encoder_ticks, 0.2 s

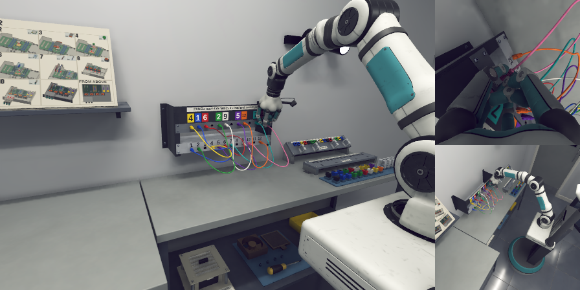R joints 10 34 75 -2 49 -107, 767 -137 1115, 36 -10 -93, -11 98 -15, 6, tips 0 -9 149, -14 4 114, 5 8 146, -7 13 148, 21 7 89. Torso joints 703. Base. Camera -106 509 1308, 88 -40 -27, -41 -91 2
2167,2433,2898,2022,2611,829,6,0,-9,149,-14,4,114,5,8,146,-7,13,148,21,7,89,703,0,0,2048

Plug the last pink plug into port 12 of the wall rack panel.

2166,2438,2891,2016,2614,843,0,0,11,136,-19,6,107,-3,-4,137,0,0,140,20,6,93,703,0,0,2048
